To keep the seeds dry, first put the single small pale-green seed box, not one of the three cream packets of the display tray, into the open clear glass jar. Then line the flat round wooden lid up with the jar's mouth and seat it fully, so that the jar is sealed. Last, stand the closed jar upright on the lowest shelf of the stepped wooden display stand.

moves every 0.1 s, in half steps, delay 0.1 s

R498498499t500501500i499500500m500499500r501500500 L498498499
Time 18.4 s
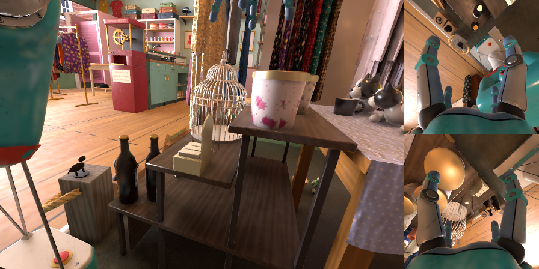C519 R519469359500600500406500534126t500427623i572500623m500572623r428500623e532443292 L422446405499600500594501466126t500573623i573500623m500427623r427500623e351410405

R490502513500504500500t500509500i491500500m500491500r509500500
R479508534500512500500t500512500i488500500m500488500r512500500
R468512556500518500500t500511500i489500500m500489500r511500500e496470545
R460516567500522500500t500508499i490500499m500490499r510500499e496470562
R455520576500526500500t500506500i490500500m500490500r510500500
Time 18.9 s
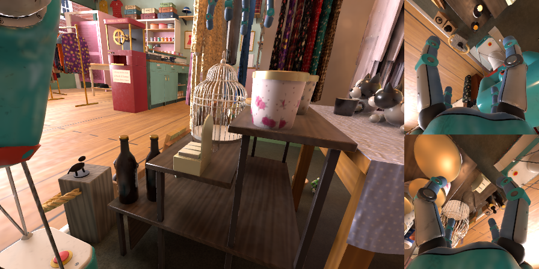C519 R514472368500600500410500543107t500440623i560500624m500560624r440500624e531438298 L422446405499600500594501466126t500573623i573500623m500427623r427500623e351410405

R452520581501526498500t500505500i489500500m500489500r511500500 L500496497
R451520583501526498500t500506500i489500500m500489500r511500500
R452522584502528501500t500507500i496500500m500496500r504500500
R452522584502528501500t500508500i496500500m500496500r504500500
R449520584501526498500t500505500i499500500m500499500r501500500
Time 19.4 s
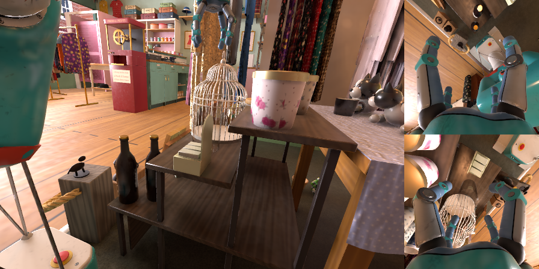C519 R501478391500600500424500564085t500449623i548500623m500548623r452500623e527430320 L422446405499600500594501466126t500573623i573500623m500427623r427500623e351410405

R449520584501526498500t500506500i483500498m500483498r517500498e460484587
R452522584502528501500t500499500i498500500m500498500r502500500e455488584
R452522584502528501500t500504499i494500499m500494499r506500499
R453520582501526498500t500501499i506500500m500506500r494500500
R454520578501524498500t500502500i504500500m500504500r496500500
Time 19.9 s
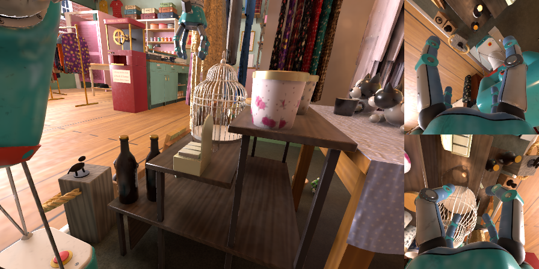C519 R487485415500600499442501582072t500455623i540500623m500540623r460500623e515426344 L422446405499600500594501466126t500573623i573500623m500427623r427500623e351410405

R456518572502522501500
R462516564502522501500e450512560
R467514558503518500500
R477506538503512500500
R489502514
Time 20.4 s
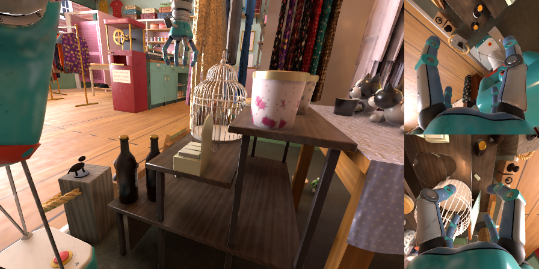C519 R477491433500600500459500591075t500456623i544500623m500544623r456500623e501430363 L422446405499600500594501466126t500573623i573500623m500427623r427500623e351410405

hold
R500496497
hold
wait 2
R500494497
hold
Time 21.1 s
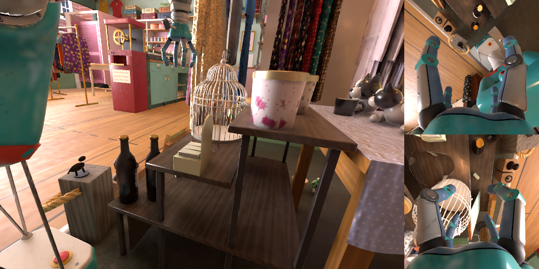C519 R476491434500600500460500592075t500456623i544500623m500544623r456500623e500431364 L422446405499600500594501466126t500573623i573500623m500427623r427500623e351410405

hold
hold
L500500500
R500512500498500499500e520546510 L500512500e507532520
R500532500e538596519 L500530503499500502500e514566541
R503552502e543618522 L502546507e517582548
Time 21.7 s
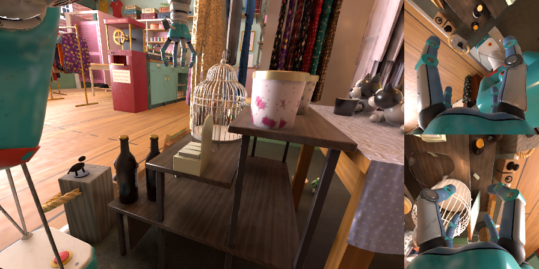C519 R476493433500600499460501592075t500456623i544500623m500544623r456500623e501434365 L422449405499600500594501466126t500573623i573500623m500427623r427500623e352412406

R502550501500500500500e534614521 L502548501e513578542
R500542497e526600519 L499542494e512570534
R501536498e520588517 L500538497e512564527
R500530497e516590519 L498534496e515564526
R500522497501500498500e510588520 L496524495e516560522
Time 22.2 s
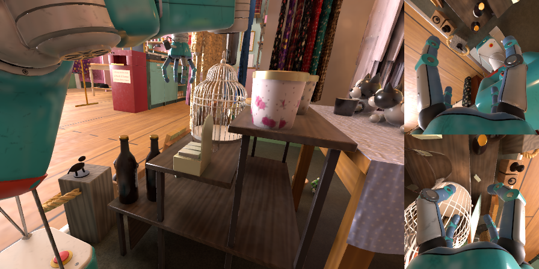C519 R476506434500600499460501592075t500456623i544500623m500544623r456500623e510463370 L422461406499600500594501466126t500573623i573500623m500427623r427500623e356432417

R498506499e504568518 L496508495503500500500e516544515
R497494498e500534507
L499494494
R498498499500500500500
R500504500
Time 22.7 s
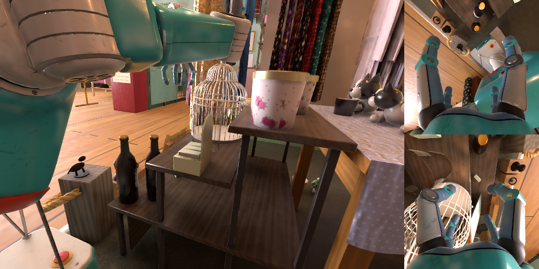C519 R476507433500600500460500592075t500456623i544500623m500544623r456500623e511477374 L422463405499600501594501466126t500573623i573500623m500427623r427500623e359441420

hold
Re502488497
Re504462488
Re502454487
Re500454487
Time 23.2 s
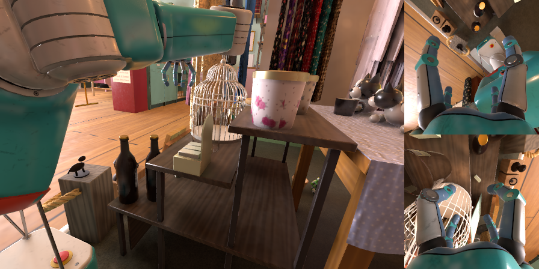C519 R476508433500600500460500592075t500456623i544500623m500544623r456500623e512473373 L422464405499600501594501466126t500573623i573500623m500427623r427500623e359441420

Re498454486
Re496450485
Re490454487
Re486446485
Re485452486
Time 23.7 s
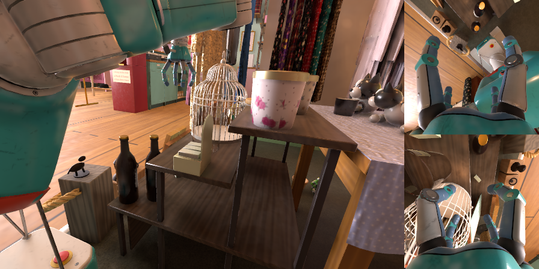C519 R476508433500600500460500592075t500456623i544500623m500544623r456500623e510461369 L422464405499600501594501466126t500573623i573500623m500427623r427500623e359441420

R500498497e483460492
Re480456490
Re479460492
Re473458492
Re474464495
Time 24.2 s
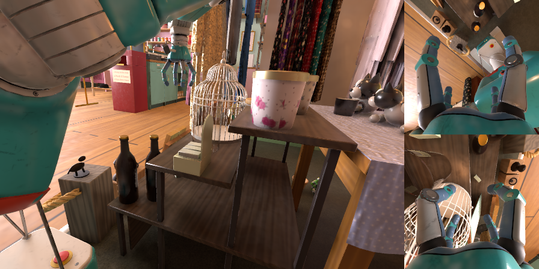C519 R476508433501600500460500592075t500456623i544500623m500544623r456500623e505449366 L422464405499600501594501466126t500573623i573500623m500427623r427500623e359441420

hold
hold
hold
hold
R489524504
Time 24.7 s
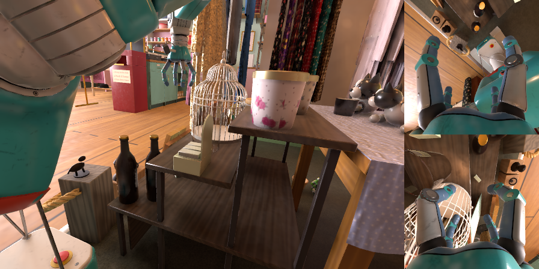C519 R476508433501600500460500592075t500456623i544500623m500544623r456500623e502444366 L422464405499600501594501466126t500573623i573500623m500427623r427500623e359441420

R478554513502500497500
R471574518502500494500e476522532
R467584520503500492500
R468592523505500494500
R468596523505500494500
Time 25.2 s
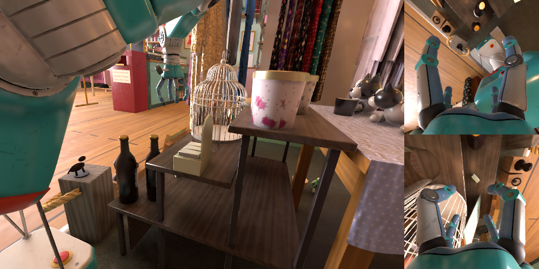C519 R470526438505600502460500592075t500456623i544500623m500544623r456500623e498449373 L422464405499600501594501466126t500573623i573500623m500427623r427500623e359441420

R468598523503502492500e460548543
R468598523503502492500e455552544
R466596525505500494500e450558543
R465594526505498494500
R461594528503500492500
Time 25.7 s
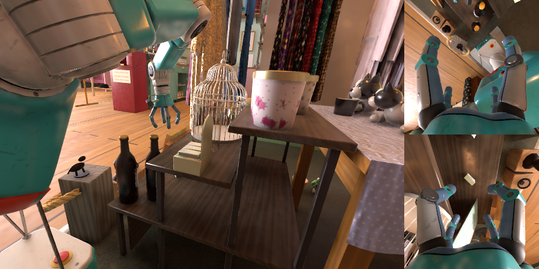C519 R461554445511599505461500592075t500456623i544500623m500544623r456500623e487463384 L422464405499600501594501466126t500573623i573500623m500427623r427500623e359441420

R462596527503500492500
R477598520503500492500
R500596513503500492500e462578511
R531586498504500495500
R556570489504500498500
